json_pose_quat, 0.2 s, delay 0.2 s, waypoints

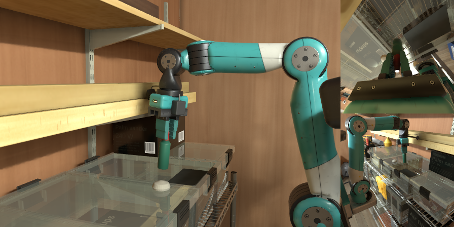R 599 -84 271, 10 1 -100, -44 -90 -5, 17. Camera 295 678 413, 35 -93 -11, -93 -36 0
{"arm": {"position": [0.599, -0.084, 0.271], "rotation": [0.016, -0.973, 0.227, -0.046], "gripper": 0.017}}

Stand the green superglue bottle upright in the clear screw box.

{"arm": {"position": [0.603, -0.091, 0.263], "rotation": [0.012, -0.979, 0.192, -0.059], "gripper": 0.000}}
